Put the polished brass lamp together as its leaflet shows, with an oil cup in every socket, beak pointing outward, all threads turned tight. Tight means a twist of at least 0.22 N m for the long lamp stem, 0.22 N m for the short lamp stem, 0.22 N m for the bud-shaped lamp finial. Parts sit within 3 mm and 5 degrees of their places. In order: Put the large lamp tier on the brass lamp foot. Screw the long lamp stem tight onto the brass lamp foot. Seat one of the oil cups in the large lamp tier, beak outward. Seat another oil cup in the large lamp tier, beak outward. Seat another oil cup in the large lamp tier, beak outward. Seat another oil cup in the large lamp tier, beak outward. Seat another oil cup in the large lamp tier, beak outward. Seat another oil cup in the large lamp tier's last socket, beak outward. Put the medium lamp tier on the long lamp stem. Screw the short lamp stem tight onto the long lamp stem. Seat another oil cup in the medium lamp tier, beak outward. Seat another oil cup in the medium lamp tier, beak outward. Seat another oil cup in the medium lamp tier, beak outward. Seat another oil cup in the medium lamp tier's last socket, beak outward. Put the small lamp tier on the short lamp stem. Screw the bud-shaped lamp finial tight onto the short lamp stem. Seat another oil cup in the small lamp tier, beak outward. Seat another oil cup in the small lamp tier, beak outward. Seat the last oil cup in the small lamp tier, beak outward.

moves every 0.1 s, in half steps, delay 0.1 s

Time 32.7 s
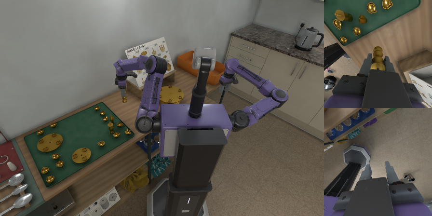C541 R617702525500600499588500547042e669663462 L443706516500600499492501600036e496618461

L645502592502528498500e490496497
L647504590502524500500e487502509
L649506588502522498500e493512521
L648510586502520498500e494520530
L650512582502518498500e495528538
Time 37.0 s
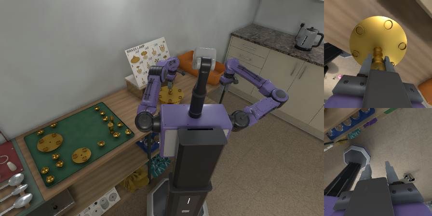C541 R617702525500600500588500547042e669663462 L525721561500600500544500590036e498644484

L498500500498642500500
L498500500498646500500
L498500498498646500500
L498500498500646500500e465514513
L498500498500646500500
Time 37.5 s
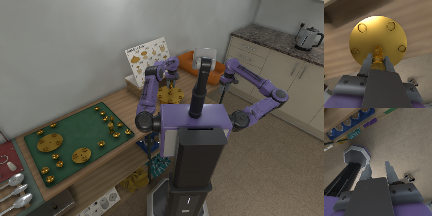C541 R617702525500600499588500547042e669664462 L525721561500600500600500505036e491646486

L496500498500646500500
L496500498500646500500
L496500498500648502500
L496500500500648502500
L494500500500648502500e473526512
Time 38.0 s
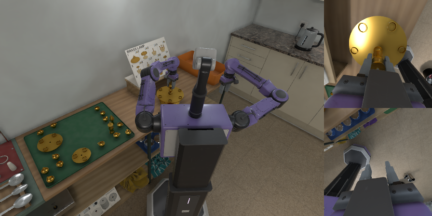C541 R618702525500600499588500547042e669664462 L525721561500600500565500424036e486648488

L494500500500646500500
L494500500500646500500
L494500500500646500500
L494500502500646500500
L494500502500646500500
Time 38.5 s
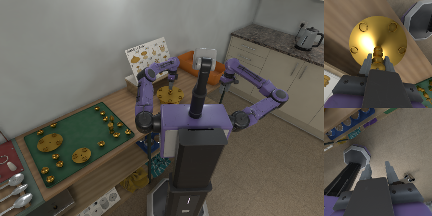C541 R617702525500600500588500547042e669664462 L525721560500600500459500409036e481654490

L494500502500646500500
R498500500 L494500502498646500500e483532509
L494500504498646500500
L496500504500646502500
L496500504500646502500
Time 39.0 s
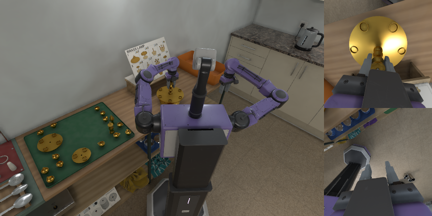C541 R617702525500600500588500547042e669664462 L525721560500600500401500487036e477659491

L496500504500642500500
L496500504500624500500e490528507
L496500504500598500500
L498500504500562500500
hold
